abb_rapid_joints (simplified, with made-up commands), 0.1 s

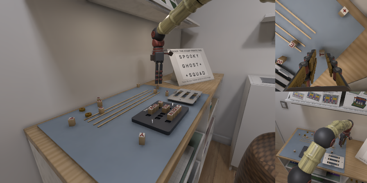R joints -1 26 20 69 0 65 -64, 714 8 72, -1 0 -100, 90 -43 -1, 28. Torso joints 91. Camera 68 533 261, 83 -47 -31, -50 -86 -3
MoveAbsJ [-0.7,25.9,20.0,68.8,-0.2,65.5,-64.0], v10, fine, tool0;
g_MoveTo 27.6;
Set_torso [91.2];

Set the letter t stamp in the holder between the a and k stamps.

MoveAbsJ [-0.7,26.1,20.1,68.7,-0.4,65.0,-63.9], v30, fine, tool0;
